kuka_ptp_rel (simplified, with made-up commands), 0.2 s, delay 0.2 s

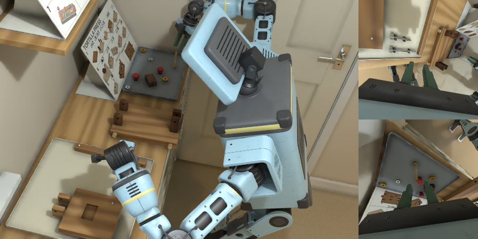R joints 44 106 -31 97 -59 65 128, 410 -561 137, 26 26 -93, -71 71 0, 30. L joints 86 59 -43 112 -72 89 51, 450 227 195, 0 -58 -81, 0 -81 58, 24. Torso joints 430. Base. Camera 226 1167 1380, 5 -71 -71, -98 -18 10

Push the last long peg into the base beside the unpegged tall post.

R: PTP_REL {A1 -1.05, A2 -1.41, A3 -0.39, A4 -0.24, A5 -1.13, A6 -1.38, A7 -0.29}
